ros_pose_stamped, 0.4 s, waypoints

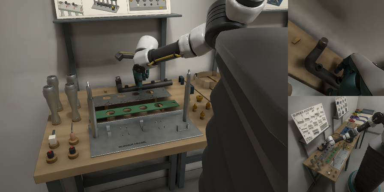R 355 -676 24, 0 0 -100, 39 -92 0, 25, tips 15 19 124, 15 74 126, 6 44 74, -10 40 66, -22 39 60. Base. Camera 188 160 393, 15 -89 -44, -99 -16 -2
pose: {position: {x: 0.3550, y: -0.6759, z: 0.0240}, orientation: {x: 0.980, y: 0.197, z: -0.001, w: 0.001}}
gripper: {position: 0.0252}
thumb: {thumb_x: 0.0150, thumb_y: 0.0189, thumb_z: 0.1243}
index: {index_x: 0.0151, index_y: 0.0743, index_z: 0.1255}
middle: {middle_x: 0.0060, middle_y: 0.0437, middle_z: 0.0744}
ring: {ring_x: -0.0096, ring_y: 0.0402, ring_z: 0.0665}
little: {little_x: -0.0215, little_y: 0.0391, little_z: 0.0601}
base: {forward: 0.0000, left: 0.0000, turn_left: 0.000}

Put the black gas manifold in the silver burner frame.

pose: {position: {x: 0.3545, y: -0.6758, z: 0.0234}, orientation: {x: 0.980, y: 0.197, z: -0.001, w: 0.002}}
gripper: {position: 0.0212}
thumb: {thumb_x: 0.0150, thumb_y: 0.0212, thumb_z: 0.1243}
index: {index_x: 0.0151, index_y: 0.0722, index_z: 0.1255}
middle: {middle_x: 0.0060, middle_y: 0.0438, middle_z: 0.0744}
ring: {ring_x: -0.0095, ring_y: 0.0402, ring_z: 0.0655}
little: {little_x: -0.0214, little_y: 0.0391, little_z: 0.0595}
